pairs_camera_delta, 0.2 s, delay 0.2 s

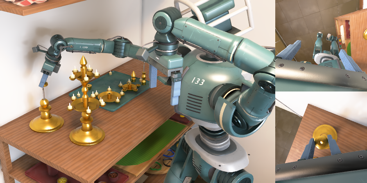R -434 -41 1617, -43 81 39, -2 -44 90, 37. L 73 0 1012, -2 89 45, -45 -41 79, 110. Base. Camera 921, 2 -89 -45

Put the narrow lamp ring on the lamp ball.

R: position x=-7 y=+13 z=+9 rotation rx=+0.1 ry=-0.1 rz=+0.1 grip=-11 | L: position x=+0 y=+0 z=+0
